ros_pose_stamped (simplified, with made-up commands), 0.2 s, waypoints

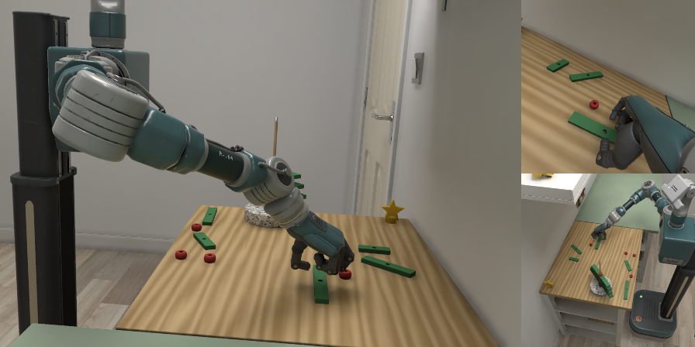R 524 -202 26, 1 26 -96, 100 -2 0, 22, tips 16 21 107, 17 73 108, 6 44 74, -10 40 66, -22 39 60. Base. Camera 450 -1143 409, -5 98 -21, 100 6 5
pose: {position: {x: 0.5243, y: -0.2021, z: 0.0260}, orientation: {x: -0.709, y: -0.692, z: -0.096, w: 0.094}}
gripper: {position: 0.0218}
thumb: {thumb_x: 0.0163, thumb_y: 0.0212, thumb_z: 0.1070}
index: {index_x: 0.0167, index_y: 0.0725, index_z: 0.1078}
middle: {middle_x: 0.0060, middle_y: 0.0436, middle_z: 0.0742}
ring: {ring_x: -0.0101, ring_y: 0.0403, ring_z: 0.0660}
little: {little_x: -0.0215, little_y: 0.0391, little_z: 0.0597}
base: {forward: 0.0000, left: 0.0000, turn_left: 0.000}

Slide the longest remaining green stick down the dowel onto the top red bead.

pose: {position: {x: 0.5250, y: -0.2021, z: 0.0230}, orientation: {x: -0.709, y: -0.692, z: -0.096, w: 0.094}}
gripper: {position: 0.0217}
thumb: {thumb_x: 0.0163, thumb_y: 0.0218, thumb_z: 0.1071}
middle: {middle_x: 0.0065, middle_y: 0.0431, middle_z: 0.0737}
ring: {ring_x: -0.0102, ring_y: 0.0409, ring_z: 0.0652}
little: {little_x: -0.0212, little_y: 0.0391, little_z: 0.0594}
base: {forward: -0.0001, left: -0.0001, turn_left: 0.000}
